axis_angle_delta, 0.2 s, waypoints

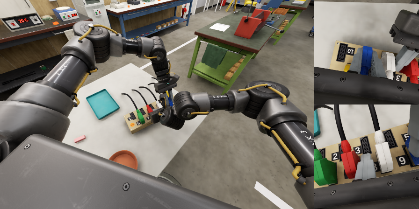R 460 142 57, 52 53 -67, 71 -70 -1, 0. L 522 73 95, -35 -39 -85, -75 67 0, 19. Base. Head 17 52. Camera 118 21 573, 59 18 -78, 30 -95 0

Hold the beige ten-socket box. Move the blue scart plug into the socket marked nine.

right position: 0.1 -0.1 -1.9; rotation: -0.76 0.64 0.09 2.6
left position: 0.6 0.1 -0.3; rotation: 0.88 -0.48 0.01 0.6; gripper: 0.0
base: 0.0 0.0 0.0
head: -0.1 0.0
